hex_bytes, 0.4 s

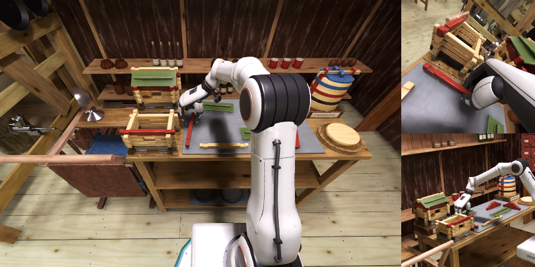R -47 588 621, 1 100 0, -100 1 6, 13, tips 22 49 176, 33 84 178, 9 83 178, -14 59 81, -31 59 73. Base. Camera 634, 0 74 67, 100 0 0

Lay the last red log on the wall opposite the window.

8017FA6FF800800800FEE8008008008008008008008008008018127F7800800800800800800
